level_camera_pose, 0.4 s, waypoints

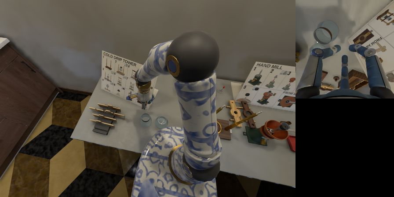R -14 673 352, 3 100 -1, 18 1 98, 26, tips 0 -21 147, 18 10 147, -18 11 146. Base. Head 12 60. Camera 813, 0 87 50, 100 0 0
R497668338503600499518501598026t500500500i500500500m500500500 B500500500 E500500

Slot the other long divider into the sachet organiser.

R459673333501600499522500598026i500501500
